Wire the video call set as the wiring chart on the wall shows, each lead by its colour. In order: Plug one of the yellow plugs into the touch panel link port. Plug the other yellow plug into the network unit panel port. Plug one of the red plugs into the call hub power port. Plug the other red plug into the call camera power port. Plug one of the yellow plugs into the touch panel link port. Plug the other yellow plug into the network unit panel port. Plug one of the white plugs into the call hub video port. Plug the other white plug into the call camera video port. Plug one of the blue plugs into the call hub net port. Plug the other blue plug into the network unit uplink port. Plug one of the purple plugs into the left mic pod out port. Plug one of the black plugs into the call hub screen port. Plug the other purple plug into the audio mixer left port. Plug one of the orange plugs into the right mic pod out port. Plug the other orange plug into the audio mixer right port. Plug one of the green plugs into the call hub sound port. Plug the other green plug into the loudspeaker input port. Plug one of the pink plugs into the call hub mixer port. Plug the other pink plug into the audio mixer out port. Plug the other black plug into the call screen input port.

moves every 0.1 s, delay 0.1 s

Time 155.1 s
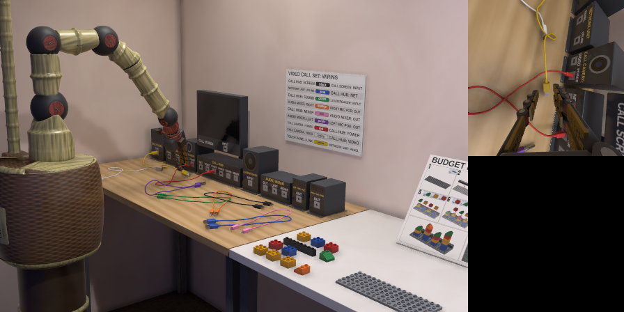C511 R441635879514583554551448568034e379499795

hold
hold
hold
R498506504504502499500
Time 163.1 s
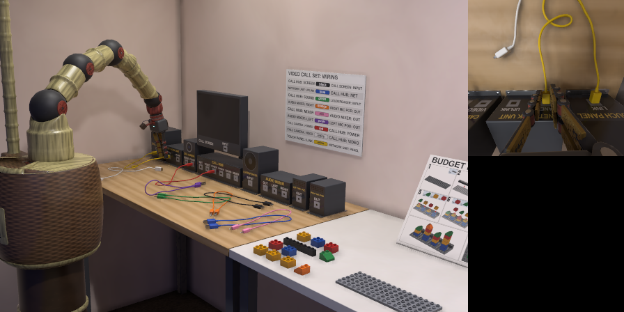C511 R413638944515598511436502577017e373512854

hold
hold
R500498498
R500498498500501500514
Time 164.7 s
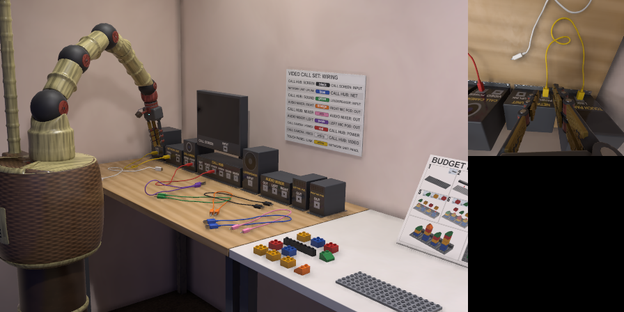C511 R407621938514598515424501566032e369496846

R479486472499465500500
R479495472499464501500
R479499472499464501500
R479499472499464500500
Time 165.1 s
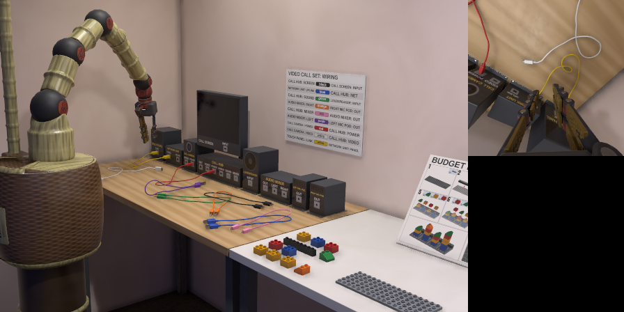C511 R398616926505598519402501518032e366483836

R479499471499465500500
R479499471499465501500
R480498472499464501500
R479499472499464500500
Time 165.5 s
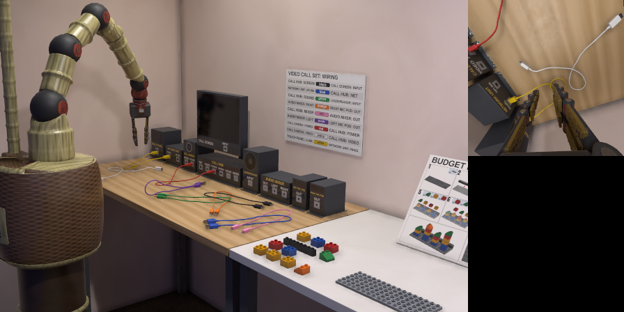C511 R389616914494598518406501465032e365478829

R478499473499465500500
R478499473499465500500
R479498473500464500500
R478499472499464501500
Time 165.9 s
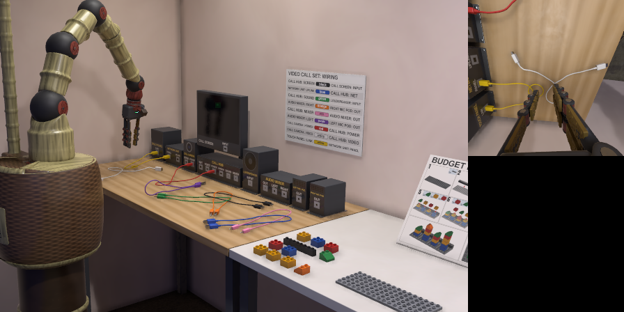C511 R380616902486598513437501422032e363474824

R478498473499464501500
R478498474499465500500
R478499474499465500500
R477500472499464500500
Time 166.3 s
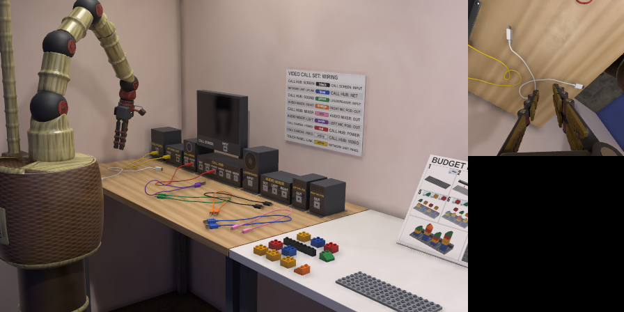C511 R370616891482598503487500401032e360472821

R478500473500464500500
R477503473500465500503
R477515474499466500500
R478527475499467500500
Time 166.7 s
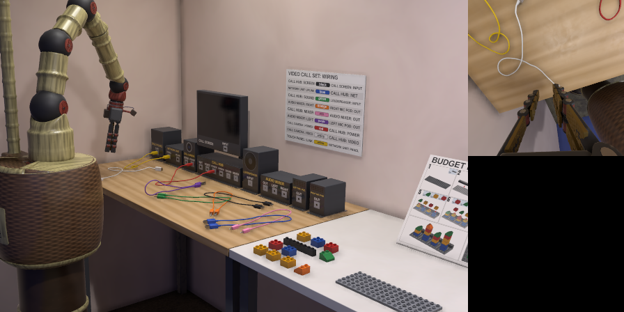C511 R361618879483598493540500408032e355470818

R482533479499472500500
R486532482500477500500
R489525486500484500500
R493516490500490500500
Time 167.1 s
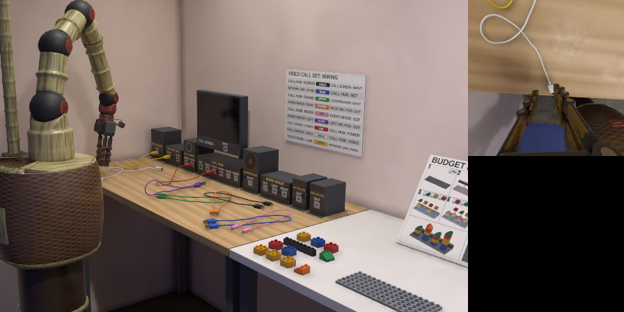C511 R353632871487598486573499431035e352475824

R496508494500495500500
R499503498
hold
hold
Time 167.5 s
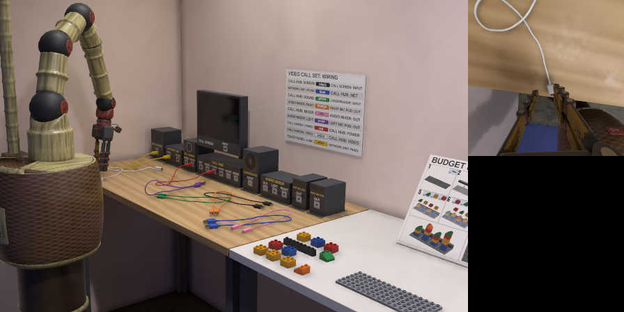C511 R352636869488598485577499436035e351478827

hold
R502505496501493501495
R504511494501487501492
R505515494500487500500
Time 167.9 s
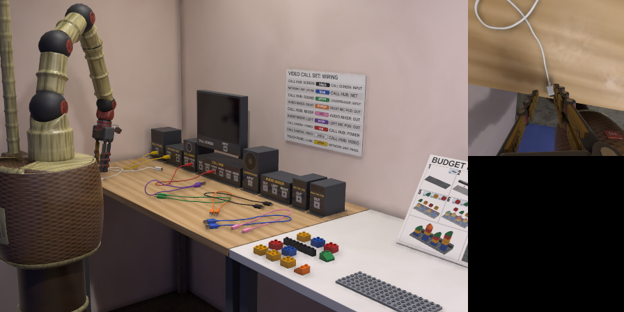C511 R353638868489598485581500442035e351478827

R504516496500489500500
R502515497501493500500
R501512498501498500470
R500506498
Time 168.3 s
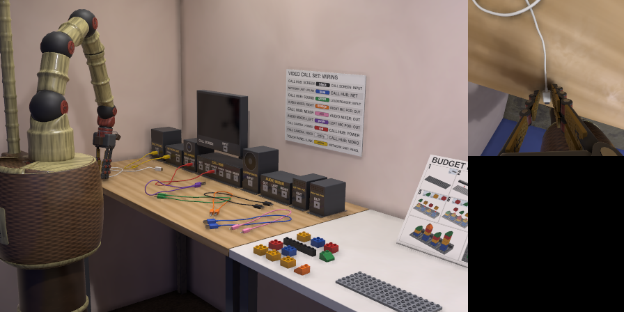C511 R354645868490598483588501453026e352483832

hold
hold
hold
hold
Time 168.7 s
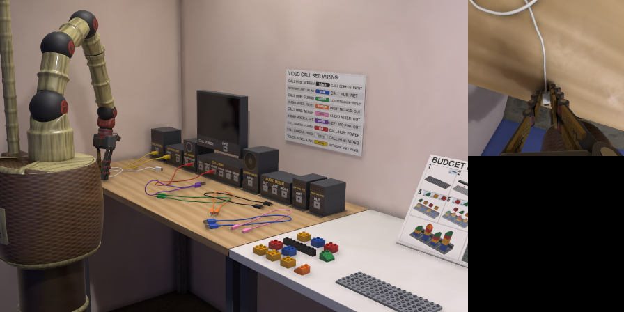C511 R355646867490598483588501453018e352484832

R499498499
R500485499
R501468499500502500500
R508456503500510500500
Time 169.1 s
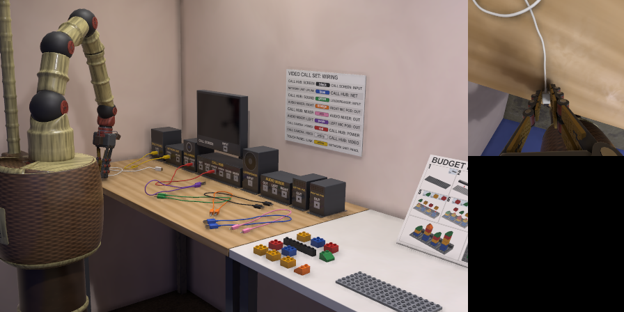C511 R354642868490598484588501453017e352483831

R516453508500520500500
R523453512499528500500
R526454515499532500500
R527454516499534501500
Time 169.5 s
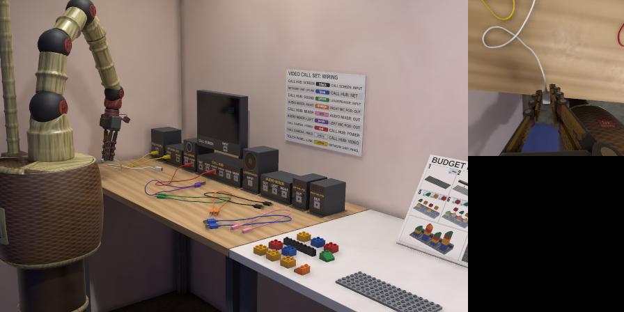C511 R362623872486598488568501427017e354472820

R526453515500535501500
R525453515500535500500
R525454514500534500500
R522457512500534500500
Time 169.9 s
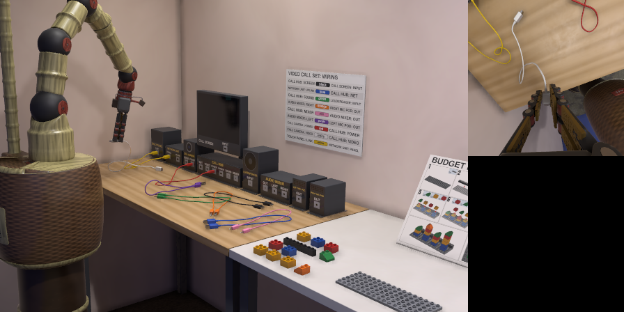C511 R373603879481598496522501402017e357465811

R520459511500534500500
R517461509499534500500
R515462508500534500500
R512464506500534500500
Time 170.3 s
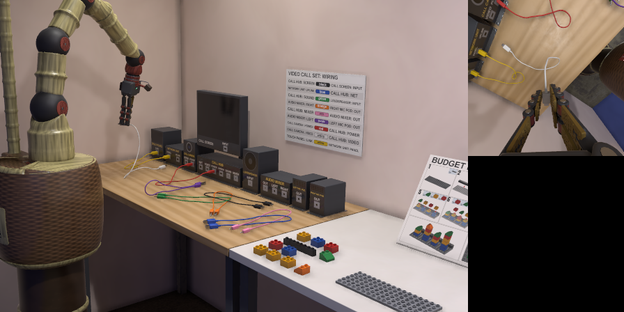C511 R381586885482598506470500405017e358460802

R510465504500534501500
R509466504500535501500
R509467504500535500500
R508467504500534500500
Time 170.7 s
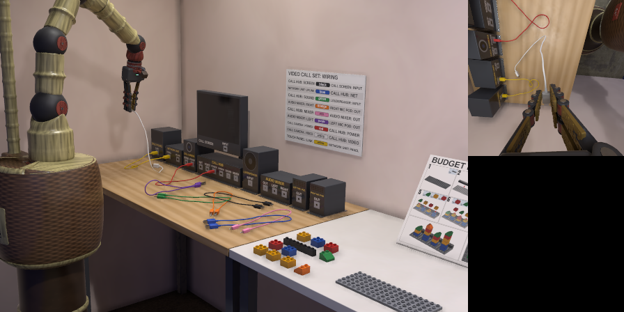C511 R386571888486598514426500433018e355455795

R508466505500534500500
R508466505500534500500
R507467504500534501500
R507467504500534501500
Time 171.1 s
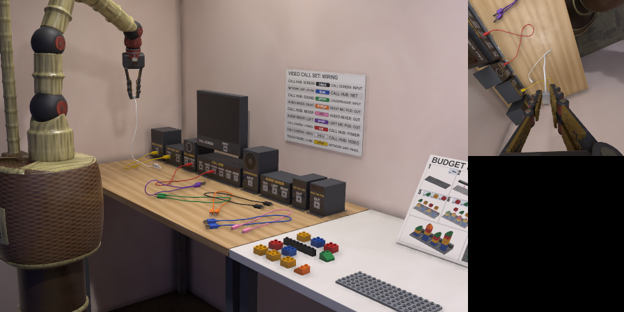C511 R389557890496598519402500478018e351452789

R508467505500535500500
R508466505500535500500
R508467505500534500500
R508465505500534500500
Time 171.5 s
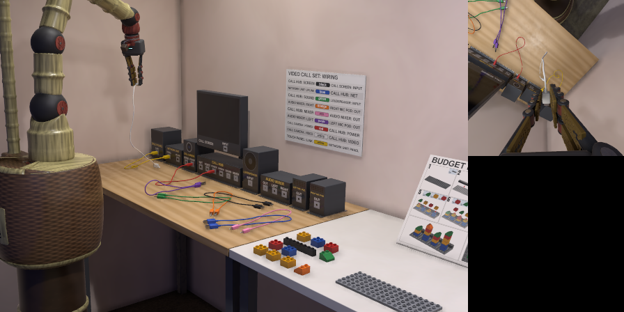C511 R393543893506598518405500530018e349450786

R508463505500533501500
R507455504501528500500
R505447502500521500500
R502445499500512500500
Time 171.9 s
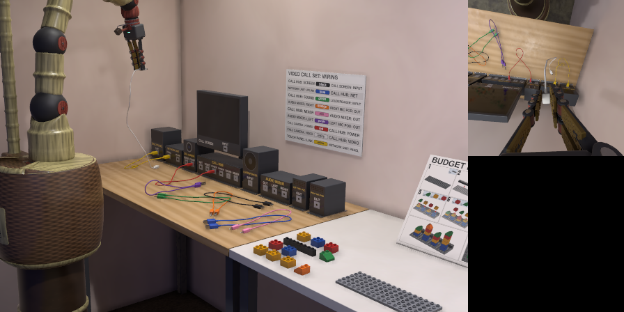C511 R396526896513598514427500569018e349450788

R501448498500505500500
R500452498
R500454498
R500463498
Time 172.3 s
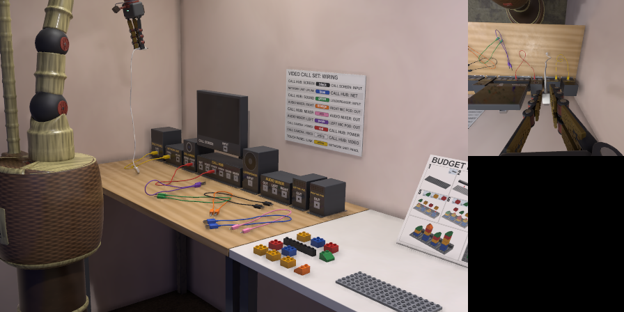C511 R396504896514598513433500574018e349450789

R500474498
R501486498
hold
hold
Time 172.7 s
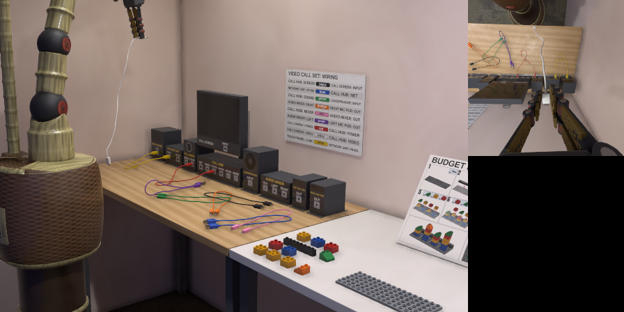C511 R396495896514598513433500574018e350450791

hold
R499498498
hold
hold
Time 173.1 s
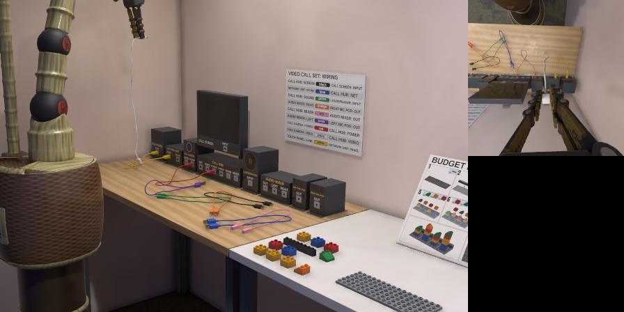C511 R396495896514598513433500574018e350450791

R499491497500502500500
R497485495500505500500
R492485492500509500500
R489489490500512500500
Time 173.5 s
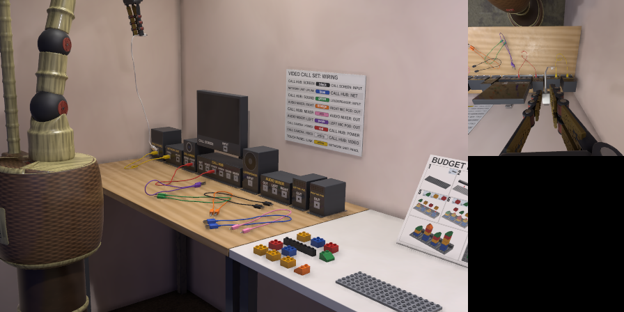C511 R395491895515598512437500578018e350450791

R487493489500514500500
R487496489500515501500
R486499488500515501500
R486499488500515501500
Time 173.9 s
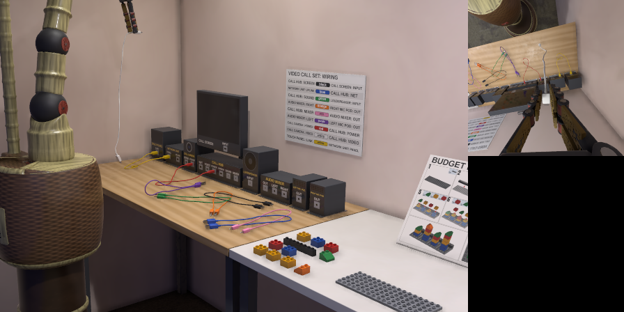C511 R390489891517598509455500589018e347449789

R486498488500515500500
R485498488500515500500
R484498488500515501500
R484498487500515501500
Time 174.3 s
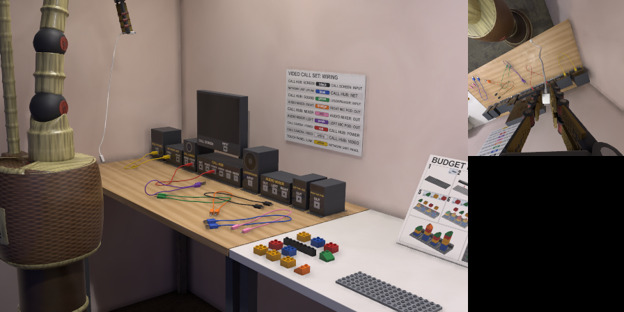C511 R383489887519598505477500597018e345448785

R484498487500515501500
R483500487500515500500
R483510487500515500500
R484521489500513501500
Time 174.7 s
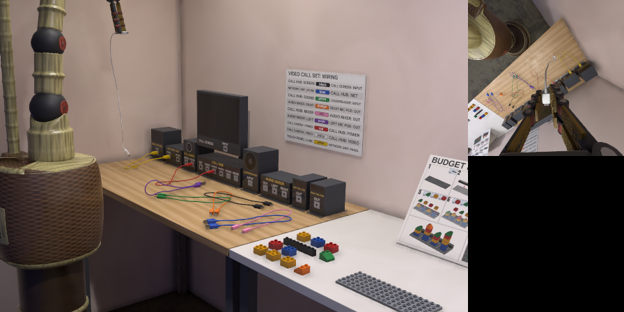C511 R376490882519598501500499600018e342447782

R488528492500510501500
R494530494500506501500
R507531494
R520530494500499500500
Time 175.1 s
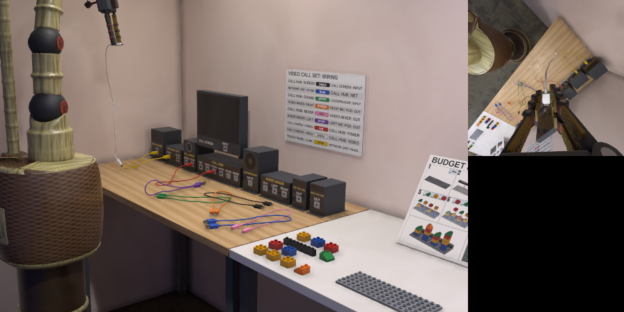C511 R372503879519598498513500599018e341447778

R531535493500497500500
R537542493501497500500e507499503
R540547492501496500500e508499506
R541549492500496499500
